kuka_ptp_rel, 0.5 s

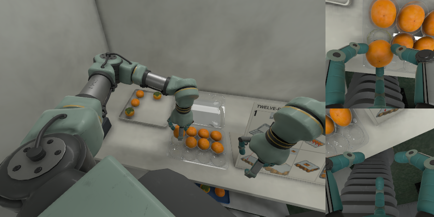R joints 112 19 -121 114 -99 71 7, 426 -65 160, 0 0 -100, -50 -87 0, 59, tips 0 -38 139, 33 19 139, -32 19 139. L joints 83 48 -97 119 -130 99 17, 421 218 97, 0 0 -100, 91 -42 0, 47, tips 0 31 146, 27 -15 146, -27 -16 146. Torso joints 438. Base. Head 39 46. Camera 89 52 624, 54 43 -72, 62 -78 0

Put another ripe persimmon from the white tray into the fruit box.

R: PTP_REL {A1 0.02, A2 0.03, A3 0.00, A4 0.08, A5 -0.03, A6 -0.01, A7 0.07}
R: GRIP(59.2)
L: PTP_REL {A1 -5.05, A2 -0.93, A3 -1.40, A4 -2.23, A5 -4.02, A6 -4.03, A7 1.72}
L: GRIP(31.9)
L: SET_thumb({thumb_x 0.0, thumb_y 2.9, thumb_z 1.1})
L: SET_index({index_x 2.8, index_y -1.8, index_z 1.7})
L: SET_middle({middle_x -3.3, middle_y -1.1, middle_z 1.8})
